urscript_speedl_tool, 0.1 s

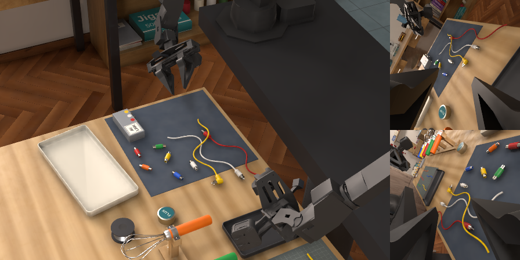R -10 1013 1265, 19 37 -91, -77 63 10, 36. L 166 968 885, -27 45 85, 47 83 -29, 36. Camera 1876, 2 67 74, 100 -3 0

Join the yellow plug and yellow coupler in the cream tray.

speedl(in_tool([0.017, 0.019, 0.079, -0.15, -0.69, -0.15]), a=5) # right
rq_move(116) # right
speedl(in_tool([-0.006, -0.033, 0.058, -0.25, 0.20, 0.65]), a=5) # left
rq_move(116) # left
